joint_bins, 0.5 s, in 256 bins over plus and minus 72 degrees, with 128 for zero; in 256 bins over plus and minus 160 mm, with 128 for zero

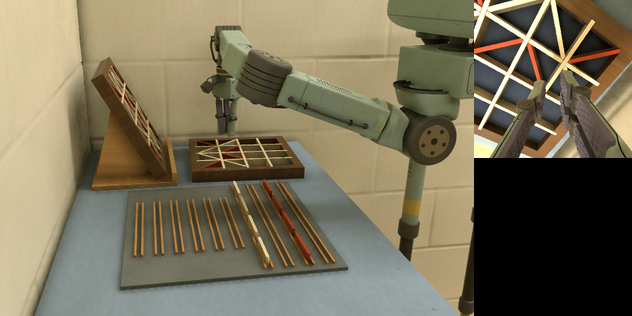R joints 9 110 84 92 70 94 -122, 506 -446 900, 0 -1 -100, 33 -95 1, 18. Torso joints 561. Base. Camera 956 851 1281, -33 -89 -32, -94 34 0

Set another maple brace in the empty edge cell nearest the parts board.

114 125 119 139 129 134 163 38 129 128 128 128
